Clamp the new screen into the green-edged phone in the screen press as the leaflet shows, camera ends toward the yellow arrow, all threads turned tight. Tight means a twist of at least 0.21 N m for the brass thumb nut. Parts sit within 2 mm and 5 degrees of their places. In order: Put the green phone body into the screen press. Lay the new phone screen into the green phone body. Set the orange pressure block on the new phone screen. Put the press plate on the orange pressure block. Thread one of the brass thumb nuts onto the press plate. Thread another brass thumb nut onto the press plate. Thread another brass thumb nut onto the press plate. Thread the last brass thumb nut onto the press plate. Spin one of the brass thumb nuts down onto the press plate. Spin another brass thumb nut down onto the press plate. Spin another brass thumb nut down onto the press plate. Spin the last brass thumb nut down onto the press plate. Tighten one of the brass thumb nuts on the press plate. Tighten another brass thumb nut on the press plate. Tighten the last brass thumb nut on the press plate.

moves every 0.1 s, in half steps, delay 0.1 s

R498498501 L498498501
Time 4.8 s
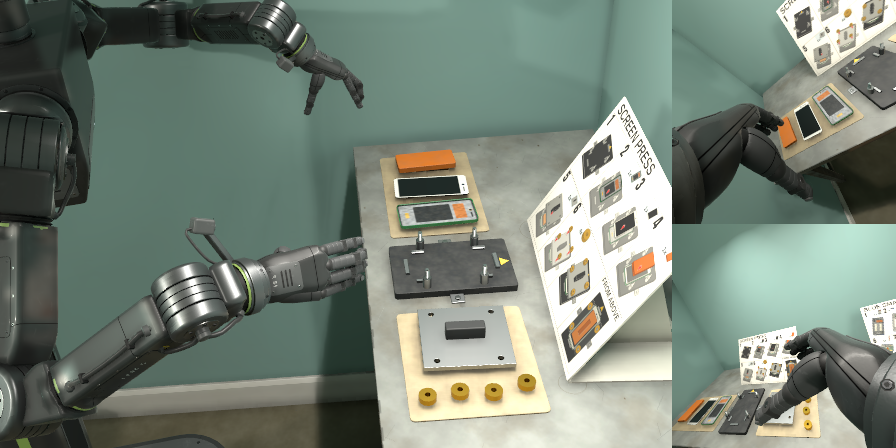C535 R483660465526543586596479482081t513490603i518589604m503590605r489590602l476588586e388689434 L483689613500600500402500480081t513510603i518411604m503410605r489410602l476412586e400660653

R498504501 L498504501
R498518501e500518500 L498518501e500518500
R497536499e500536500 L497536499e500536500
R497554499e499552503 L497554499e500552500
R497562499e497558504 L498562501e499558498
R498562501e497558504 L498562501e499560498
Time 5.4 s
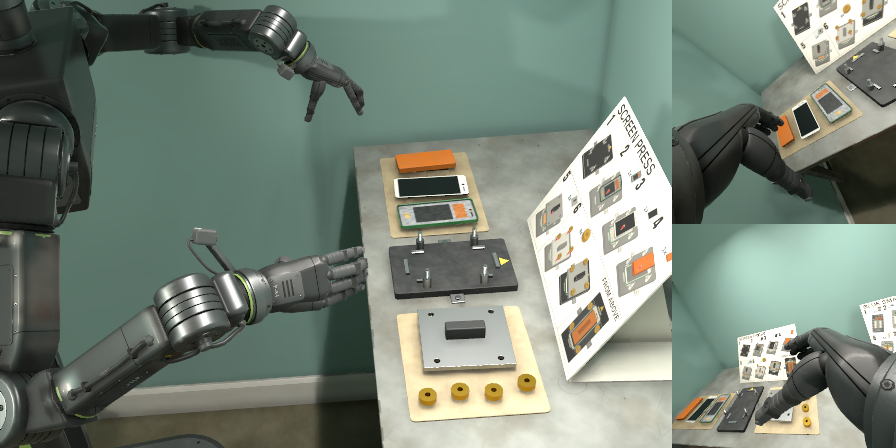C535 R483666465526543586596479482081t513490603i518589604m503590605r489590602l476588586e387696434 L483696613500600500402500480081t513510603i518411604m503410605r489410602l476412586e400667653

R496556502e500556500 L496558502e500558500
R496548502e503554496 L496548502e502554499
R496534502e506544493 L497534499e503544501
hold
hold
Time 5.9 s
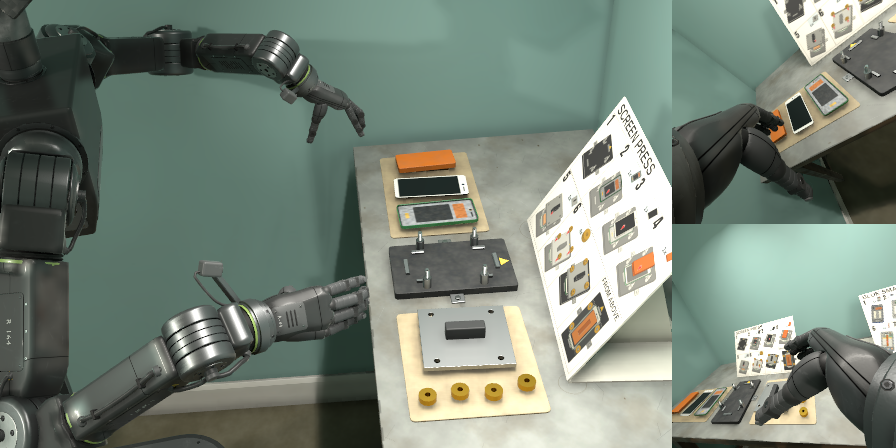C535 R483676465526543586596479482081t513490603i518589604m503590605r489590602l476588586e387705434 L483706613500600500402500480081t513510603i518411604m503410605r489410602l476412586e400677653

R497500499 L498500501
hold
hold
B503498500
B511493500
B523486500
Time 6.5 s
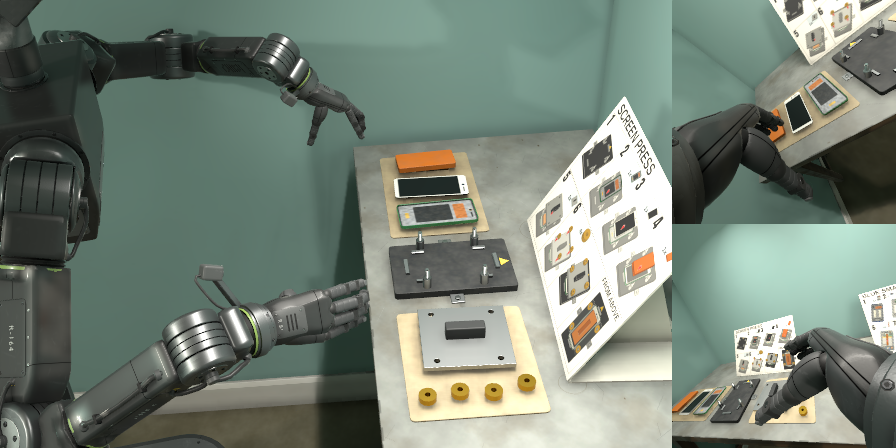C535 R484676465526543586596479482081t513490603i518589604m503590605r489590602l476588586e390706433 L484706613500600500402500480081t513510603i518411604m503410605r489410602l476412586e402677653

B535480500
B544475500
B550471500
B552469500
B551470500
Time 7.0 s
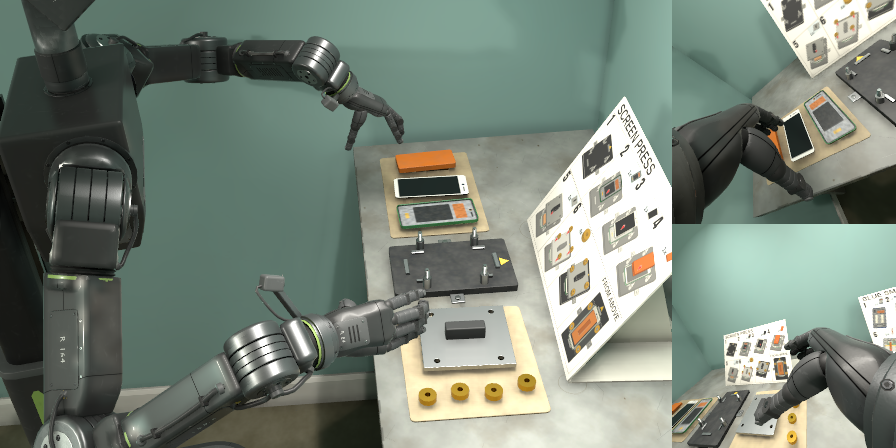C535 R508677456526543586596479482081t513490603i518589604m503590605r489590602l476588586e416706424 L508706605500600500402500480081t513510603i518411604m503410605r489410602l476412586e428677644

B546473500
B539478500
B529483500
B517490500
hold
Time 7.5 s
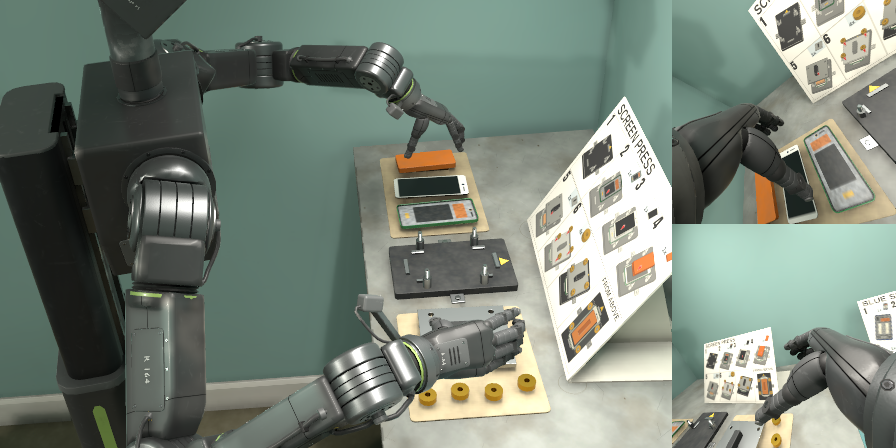C535 R532677448526543586596479482081t513490603i518589604m503590605r489590602l476588586e436706417 L532707597499600500402499480081t513510603i518411604m503410605r489410602l476412586e448677637

hold
hold
hold
hold
hold
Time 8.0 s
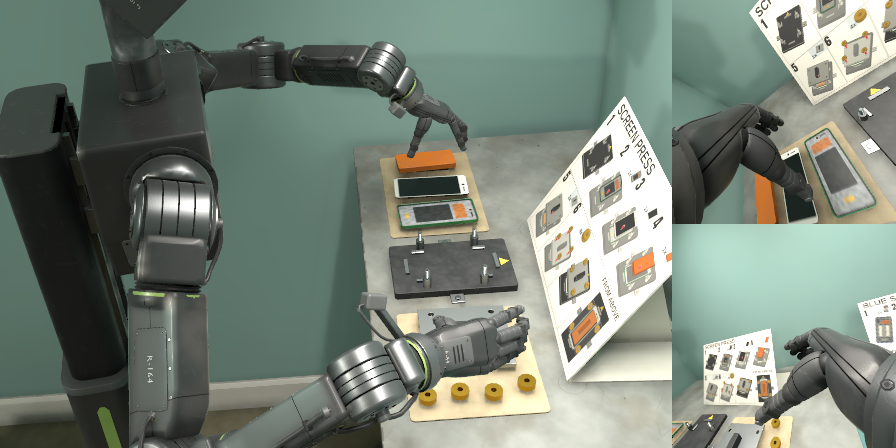C535 R531676449526543586596479482081t513490603i518589604m503590605r489590602l476588586e436706417 L531706597500600500402500480081t513510603i518411604m503410605r489410602l476412586e449677637

hold
hold
hold
hold
hold
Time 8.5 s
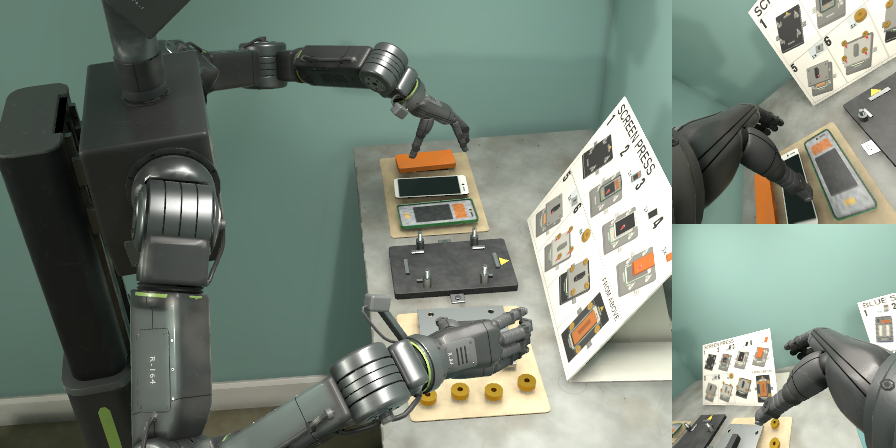C535 R531676448526543586596479482081t513490603i518589604m503590605r489590602l476588586e436706417 L531706597500600500402500480081t513510603i518411604m503410605r489410602l476412586e449677637

hold
hold
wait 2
Ri501500500r500487501l500496502
Ri502500500m501500500r500463494l502476506
Rm502500500r502448471l505451493
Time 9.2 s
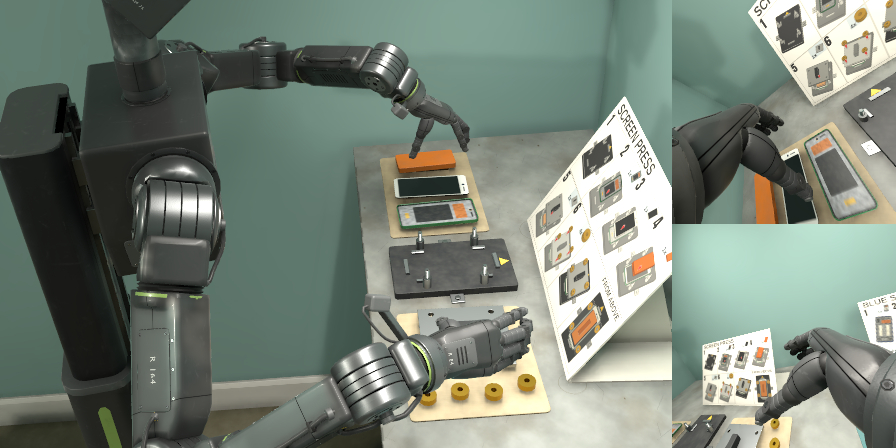C535 R532677448526543586596479482081t513490603i518589604m503590605r489581603l477585587e436706417 L532706597500600500402500480081t513510603i518411604m503410605r489410602l476412586e449677637

Rr502460456l506451469
Rr502484464l504473462
Rr501497484l501494472
Rl500500491
Rr500500496l500500496
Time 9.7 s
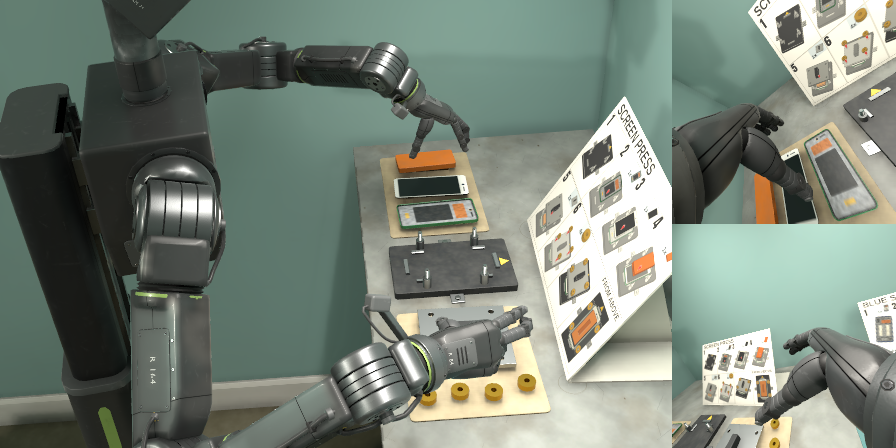C535 R532677448526543586596479482081t513489603i520589604m505590605r492534559l482533553e436706417 L532706597500600500402500480081t513510603i518411604m503410605r489410602l476412586e449677637

R500500504499498498500r500500496
R504502518494496496500r500500498
R511504539488490493500r500500499
R519508564479482488500e539498499
R524512590470472483500e557498500
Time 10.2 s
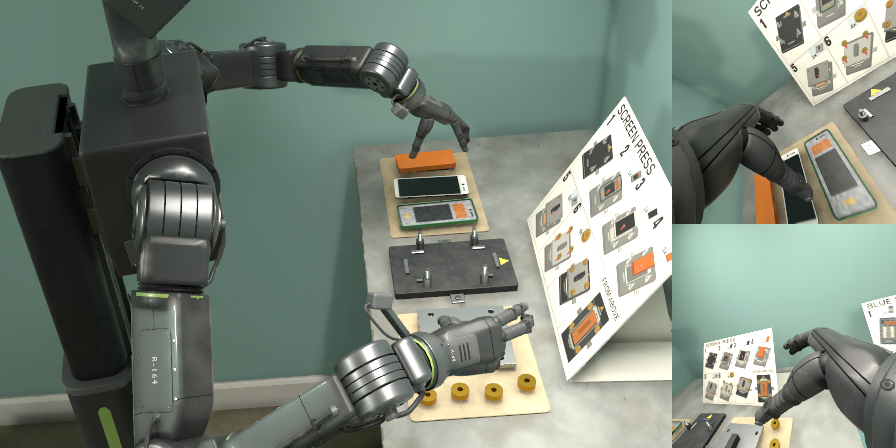C535 R533677452524546585596476486081t513489603i520589604m505590605r492534556l482532550e439705417 L531706597500600500402500480081t513510603i518411604m503410605r489410602l476412586e449677637

R526516613460466477500e571494500
R525520634451460470500e580488500
R518524648442454461500
R508532655437448454500
R498538651430444449500e594466498
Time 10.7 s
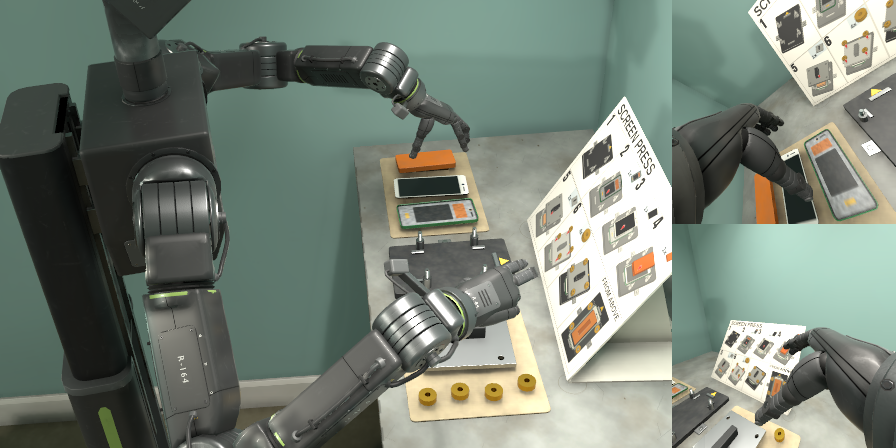C535 R538682476514568572589459521081t513489603i520589604m505590605r492534555l482532550e455703417 L532706597500600500402500480081t513510603i518411604m503410605r489410602l476412586e449677637

R489546642425442444500e593458496
R481554626424440441500e588450494
R475562607425440438500e579444494
R473568583425442438500e569440492
R471570560428444441500e559440490
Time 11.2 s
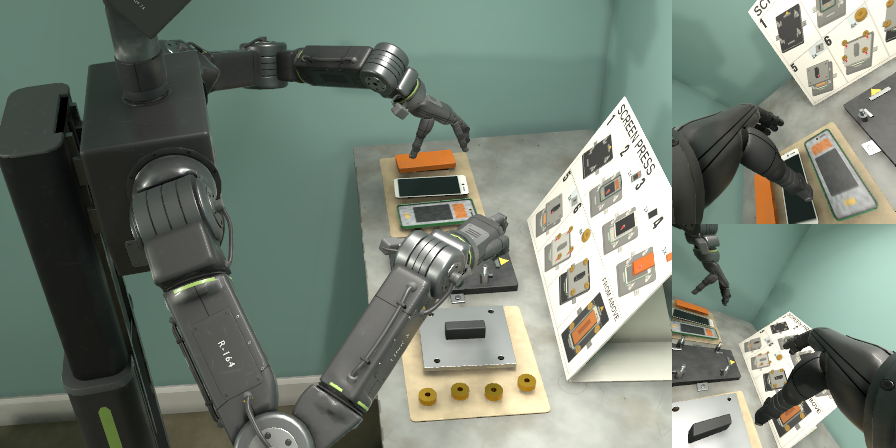C535 R536694502523590537551456574081t513489603i520589604m505590605r492534555l482533550e472693416 L532706597500600500402500480081t513510603i518411604m503410605r489410602l476412586e449677637

R473570537433448445500e550440490
R475566518440452451500e539444489
R479560503445456457500e530448488
R484552494453462465500e522458490
R487540491462470471500e516464492
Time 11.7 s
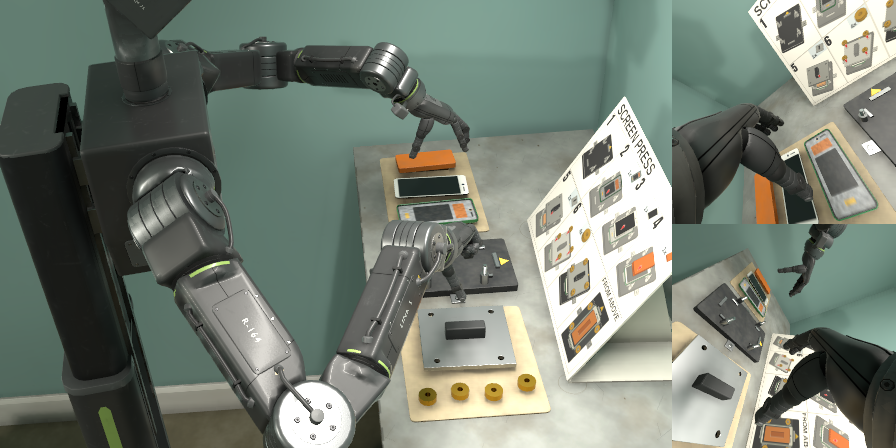C535 R533707507548587509510485598081t513489603i520589604m505590605r492534555l482532550e480682414 L532706597500600500402500480081t513510603i518411604m503410605r489410602l476412586e449677637

R489530490473478480500e511476495
R492518493483486488500e507482497
hold
hold
hold
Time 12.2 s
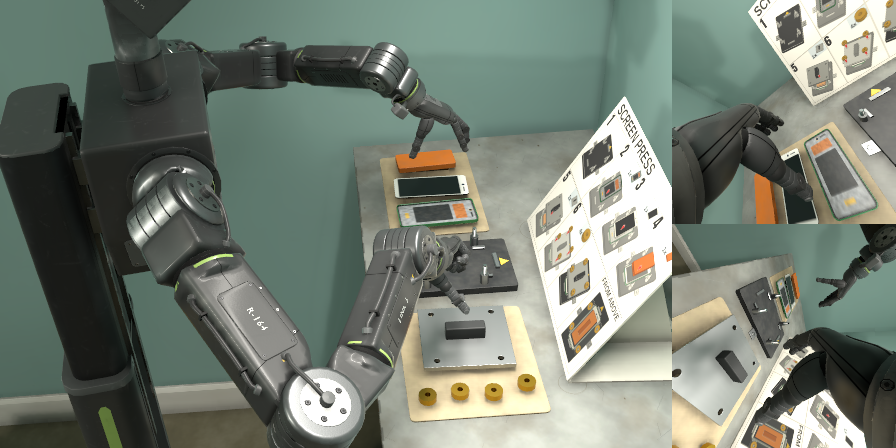C535 R532712506557582502496500600081t513489603i520589604m505590605r492534555l482533550e481679413 L532706597500600500402500480081t513510603i518411604m503410605r489410602l476412586e449677637

hold
hold
hold
R497498499
R496498500
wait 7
Li501500500r500507501l500501501
Lm501500500r500532497l501517506
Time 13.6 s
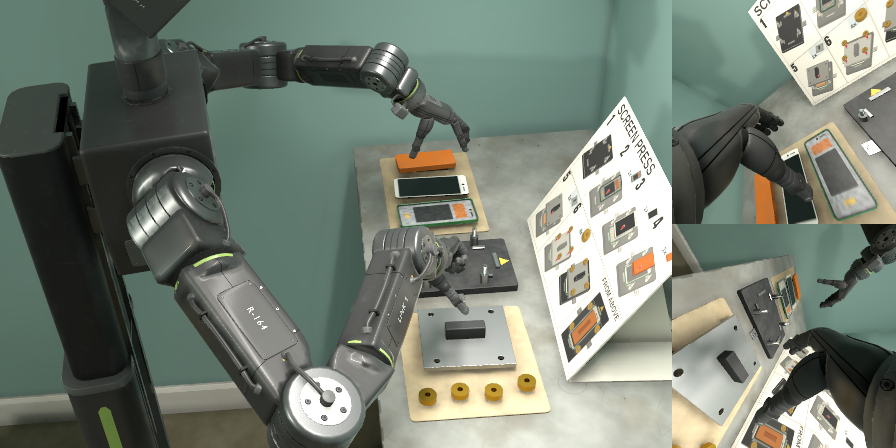C535 R531712506557582502496500600081t513489603i520589604m505590605r492534555l482533550e481679413 L532706597500600500402500480081t513510603i518411604m503410605r489412602l476412586e449677637

Li502500500m502500500r501553476l505544499
Lr502546460l506552476
Lr501522459l504534460
hold
Lr500500494l500499485
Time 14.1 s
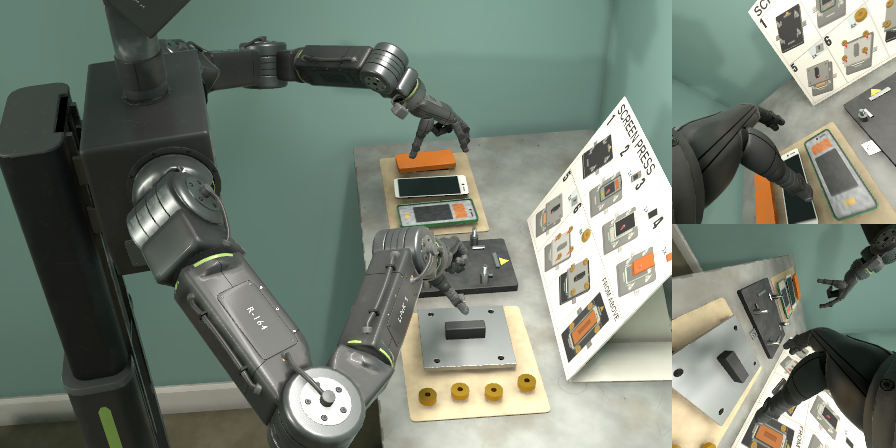C535 R531712506557582502496500600081t513489603i520589604m505590605r492534555l482532550e481679413 L532706597500600500402500480081t513511603i520411604m505411605r491467558l482468555e449677637

Lr500500498l500500496
L497500499500502500500l500500498
L496504497502506504500
L492514497504518509500r500500499
L489526494507532514500
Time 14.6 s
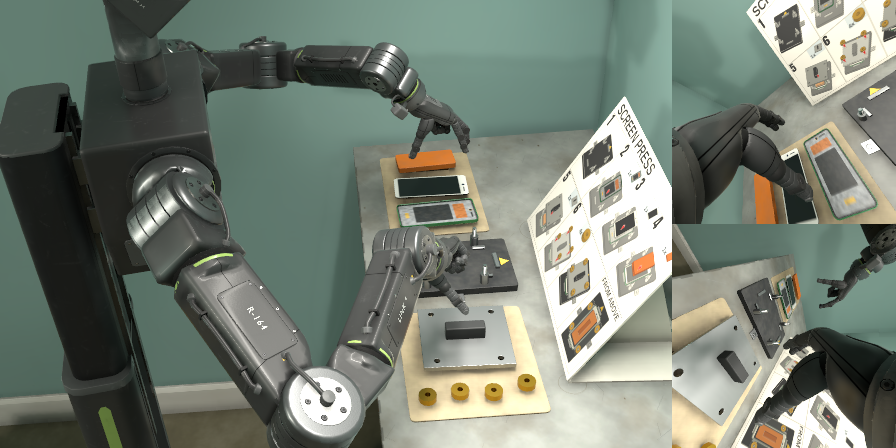C535 R531712506557582502496500600081t513489603i520589604m505590605r492534555l482533550e481679413 L531707597498600501401498483081t513511603i520411604m505411605r491467556l482467550e449677637

L483538492509548520500
L480546490511564524500
L477550489510578526500
L476554487507590525500
L477554489502596519500e506494499
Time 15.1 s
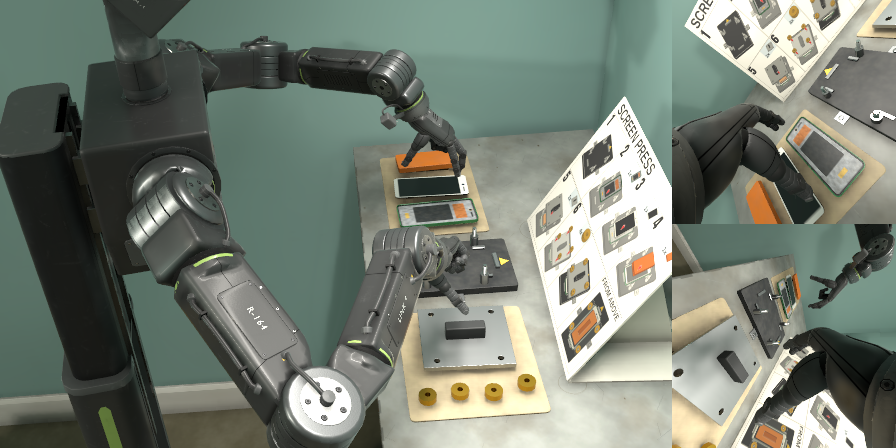C535 R531712506557582502496500600081t513489603i520589604m505590605r492534555l482533550e481679413 L527716595484598512405482527081t513511603i520411604m505411605r491467556l482467550e449677637

L480554490499602512500e505492502
L483548492495602503500e504490503
L490544493490600493500e505490502
L496538497486592484500e504494500
L504534498484584479500e504494500
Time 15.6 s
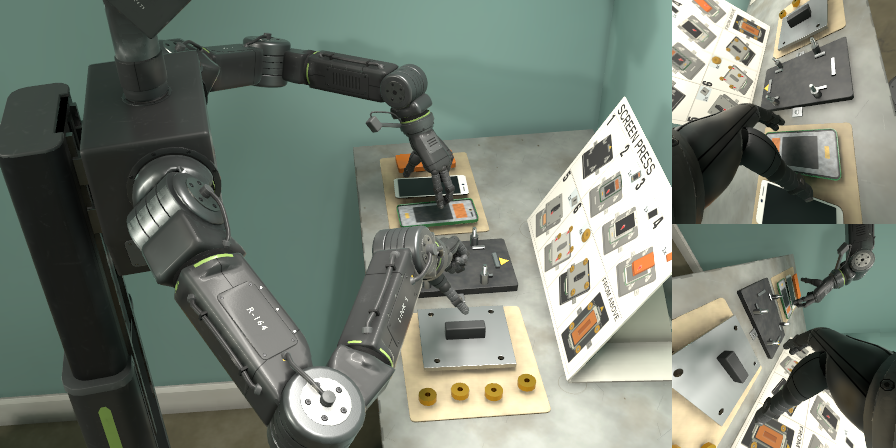C535 R531712506557582502496500600081t513489603i520589604m505590605r492534555l482532550e481679413 L525727594493598517445482582081t513511603i520411604m505411605r491467556l482467550e450675637

L510526502485574472500e504496500
L515522504486562469500e504494500
L516516506487550468500e504500498
L516512506491540471500e504498498
L513508505493530477500e504500498
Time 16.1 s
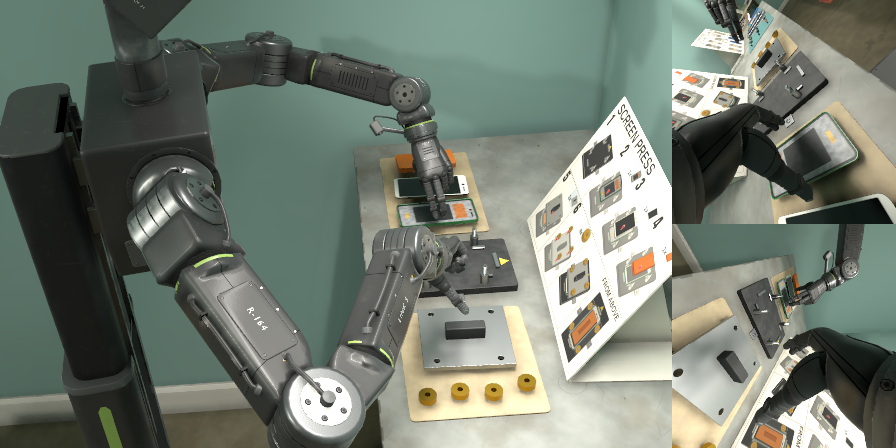C535 R531712506557582502496500600081t513489603i520589604m505590605r492534555l482533550e481679413 L528731594518598506483497599081t513511603i520411604m505411605r491467556l482467550e450674638

L509504505497520484500e504498498
L505502502498510490500
L500500500
hold
hold
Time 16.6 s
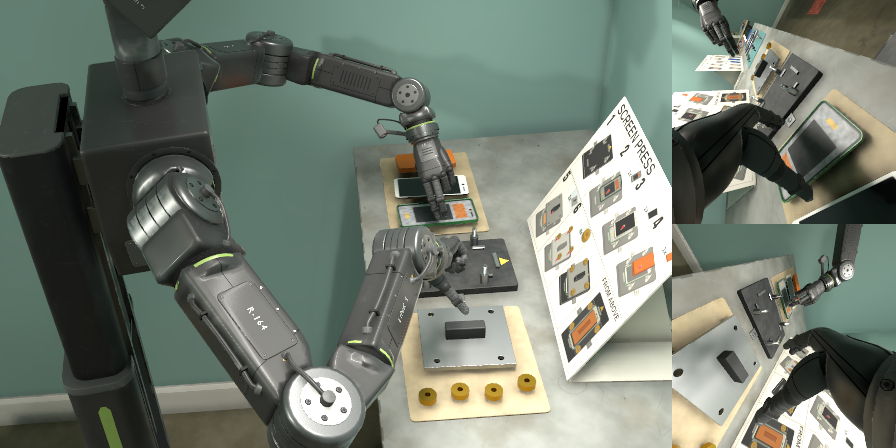C535 R531712506557582502496500600081t513489603i520589604m505590605r492534555l482532550e481679413 L530732594526597502492500600081t513511603i520411604m505411605r491467556l482467550e450674638

hold
hold
hold
L496498500
hold
hold
L497498499
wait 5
L500508500
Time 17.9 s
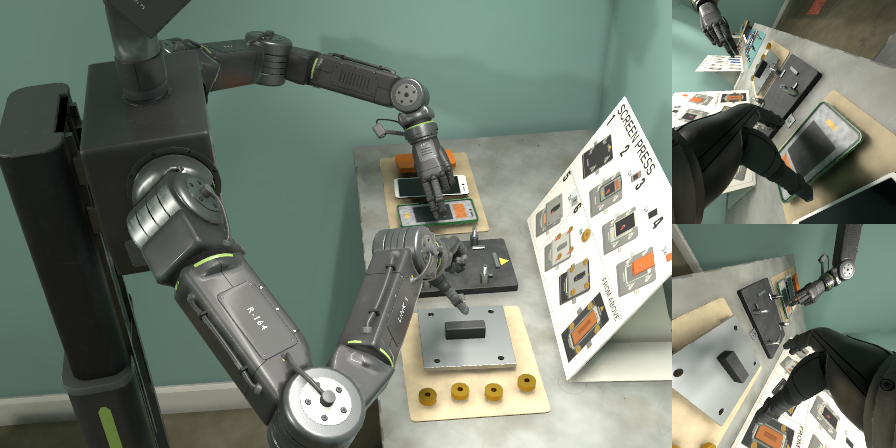C535 R531712506557582502496500600081t513489603i520589604m505590605r492534555l482533550e481679413 L530732594526597502492500600081t513511603i520411604m505411605r491467556l482467550e450674638

L500520500
L500532500
L500538500
L498534501
L498526501
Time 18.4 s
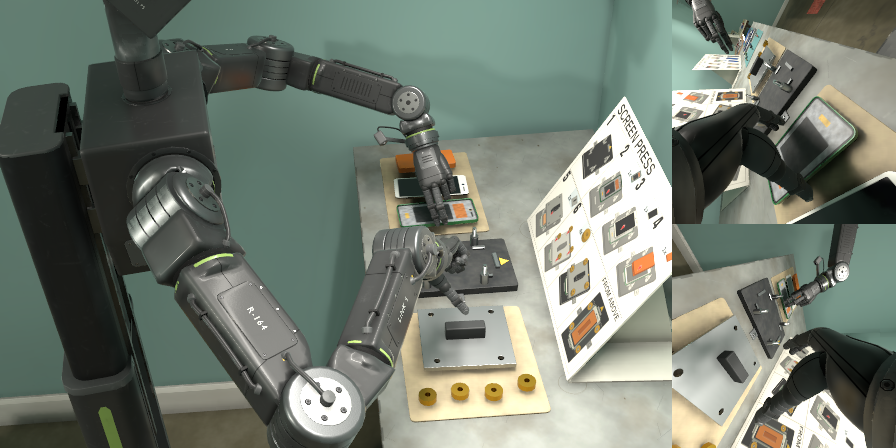C535 R531712506557582502496500600081t513489603i520589604m505590605r492534555l482532550e481679413 L530738595525597502492500600081t513511603i520411604m505411605r491467556l482467550e451677636

L498514501
hold
L497502499
hold
hold
hold
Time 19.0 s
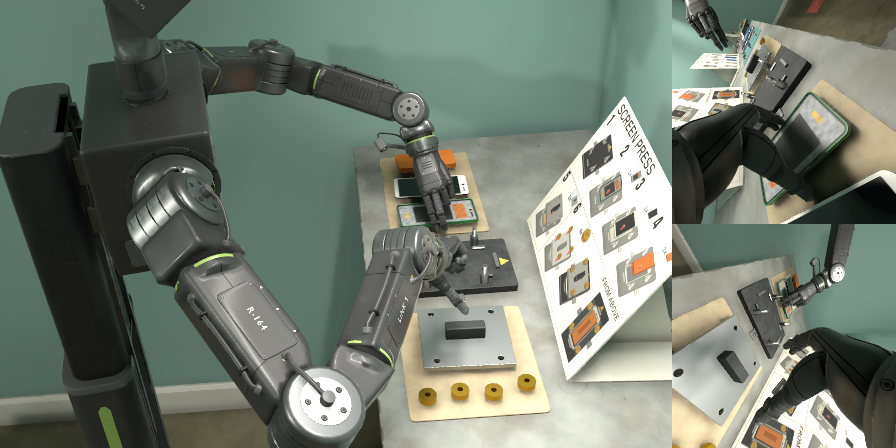C535 R531712506557582502496500600081t513489603i520589604m505590605r492534555l482532550e481679413 L530740595526597502491500600081t513511603i520411604m505411605r491467556l482467550e451678636

Lt500495501i500508501m500505500
hold
Lt500495501i500506500m500505500
Lt500494500i500499500m500505500
Lt500494500m500505500
Lt500499500i500499500m500505500
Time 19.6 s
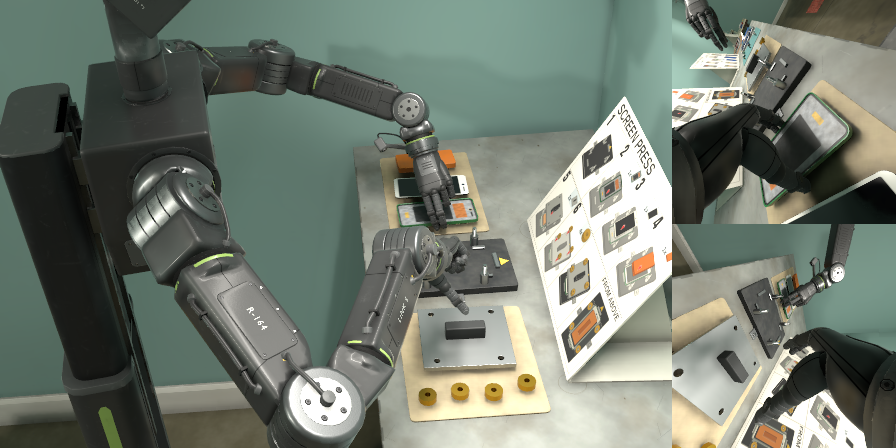C535 R531712506557582502496500600081t513489603i520589604m505590605r492534555l482533550e481679413 L530740595526597502492500600073t513502604i520417605m505418605r491467556l482467550e451678636

Lt500498500i500503500m500501500
Lt500493501i500505501m500503500r500499498l501500499
Lt500486501i500506501m500505500r500500497l501500498
Lt500486501i500506501m500506500
L497490499t500486501i500507501m500507500r500500497l501500498
L497474499l501500498
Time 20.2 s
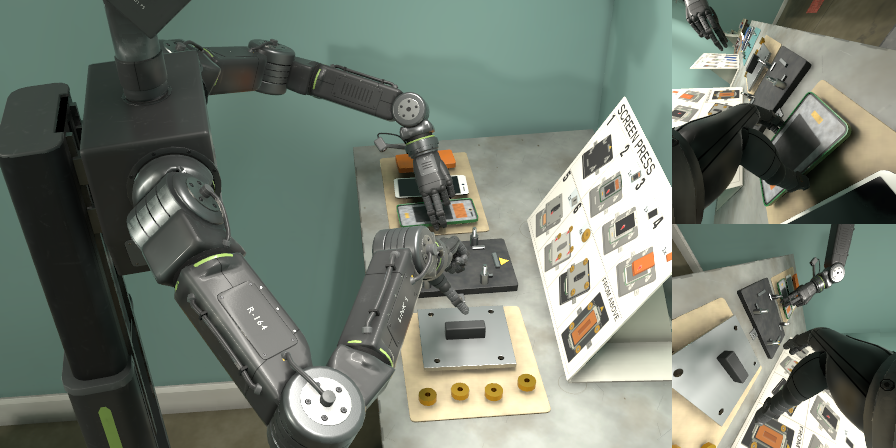C535 R531712506557582502496500600081t513489603i520589604m505590605r492534555l482533550e481679413 L530740595526597502491500600070t513501604i520419606m505419605r491467553l482467548e451678636

L498452492i499507501r500500498
L500430480r500500498l500500498
L503426450
L506440413500502500500r500500498l500500498e533482489
L509462381500504500500e550492475
